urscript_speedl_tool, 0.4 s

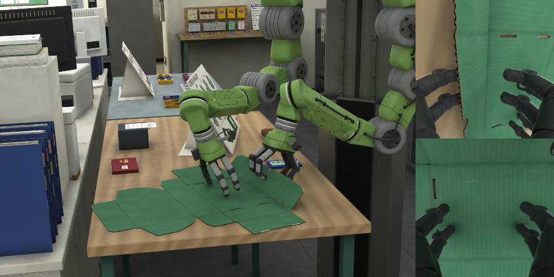R 22 581 1667, 29 95 13, 41 0 -91, 100, tips 18 -58 147, 18 58 147, -18 57 147, -18 -55 147. L 155 564 1625, -30 94 -14, -86 -33 -39, 45, tips 18 30 130, 18 -31 130, -18 -31 130, -18 31 131. Base. Camera 605, -1 26 97, 100 4 0

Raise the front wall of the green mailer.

speedl(in_tool([-0.096, 0.051, -0.106, 0.00, 0.00, 0.00]), a=5) # right
rq_move(53) # right
set_thumb([0.000, 0.000, 0.000]) # right
set_index([0.000, 0.000, 0.000]) # right
set_middle([0.000, 0.000, 0.000]) # right
set_ring([0.000, 0.009, -0.001]) # right
speedl(in_tool([0.000, -0.037, 0.045, 0.14, 0.00, 0.00]), a=5) # left
rq_move(168) # left
set_thumb([0.000, 0.000, 0.000]) # left
set_index([0.000, -0.002, 0.001]) # left
set_middle([0.000, -0.003, 0.002]) # left
set_ring([0.000, 0.000, 0.000]) # left
set_base([0.001, -0.001, -0.001])
